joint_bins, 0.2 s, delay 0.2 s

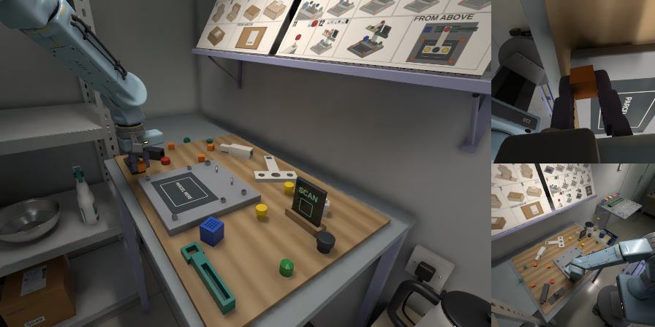R joints -14 30 -10 104 -7 54 -70, 552 57 77, 0 0 -100, 83 -55 0, 21. Torso joints 463. Camera 43 -358 392, 87 19 -44, 24 -97 5

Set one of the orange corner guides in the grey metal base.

128 129 128 127 127 129 128 1 128
